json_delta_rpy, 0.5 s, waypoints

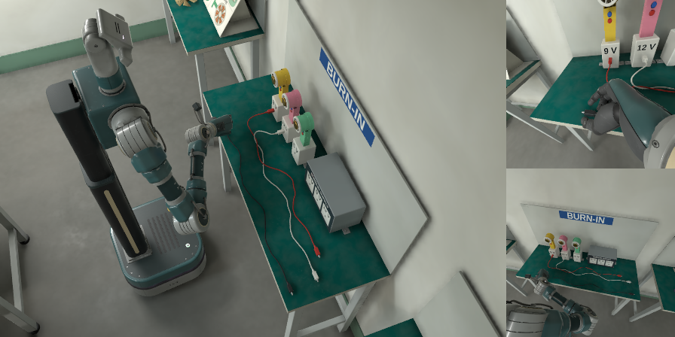R 408 77 842, 15 72 -68, 98 -18 1, 16, tips 15 25 124, 15 69 125, 6 43 74, -10 40 66, -21 39 59. Base. Camera 21 -1095 2396, 22 49 -84, 91 -42 0

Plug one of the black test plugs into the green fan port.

{"arm": {"position": {"x": 11.5, "y": -2.0, "z": -25.0}, "rotation": {"roll": 0.1, "pitch": -0.1, "yaw": 3.2}, "thumb": {"thumb_x": 0.2, "thumb_y": -0.5, "thumb_z": -0.1}, "index": {"index_x": -0.5, "index_y": 0.0, "index_z": -0.1}, "middle": {"middle_x": -0.4, "middle_y": 0.2, "middle_z": -0.4}, "ring": {"ring_x": 0.0, "ring_y": 0.2, "ring_z": -0.6}, "little": {"little_x": 0.5, "little_y": 0.2, "little_z": -0.3}}, "base": {"forward": 0.1, "left": 0.0, "turn_left": 0.0}}
